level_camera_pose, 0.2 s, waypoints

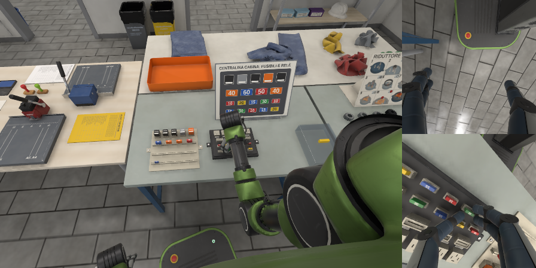R 133 805 454, -14 97 -17, -67 -22 -71, 14, tips 0 -17 146, 12 15 146, -12 14 146. L -272 935 -69, -4 100 3, 24 4 -97, 126, tips 0 75 145, 12 -74 147, -12 -74 147. Base. Head -21 56. Camera 1655, 0 83 56, 100 0 0
R533701364486597483433478429014t500500500i500500500m500500500 L432734233496600503524504403126t500500500i500500500m500500500 B500500500 E500500

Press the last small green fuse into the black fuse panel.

R533700363486599490436483425013t500501500
